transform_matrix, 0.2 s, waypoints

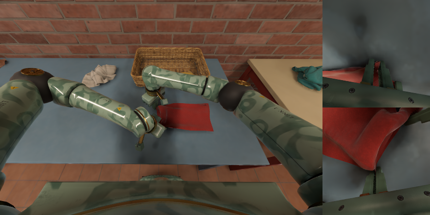R 496 35 12, 0 0 -100, -75 67 0, 2. L 375 17 15, 32 -24 -92, 59 80 0, 12. Base. Head 0 56. Camera 162 0 497, 56 0 -83, 0 -100 0
right matrix: -0.667 -0.745 -0.005 0.496 -0.745 0.667 -0.003 0.035 0.005 0.002 -1.000 0.012; gripper: 0.002
left matrix: -0.737 0.594 0.323 0.375 0.544 0.805 -0.239 0.017 -0.402 -0.001 -0.916 0.015; gripper: 0.012
base: 0.000 0.000 0.000
head: 0.001 0.978

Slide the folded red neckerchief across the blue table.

right matrix: -0.666 -0.746 -0.008 0.497 -0.746 0.666 -0.003 0.035 0.007 0.005 -1.000 0.019; gripper: 0.001
left matrix: -0.737 0.594 0.323 0.375 0.544 0.805 -0.239 0.017 -0.402 0.000 -0.916 0.022; gripper: 0.006
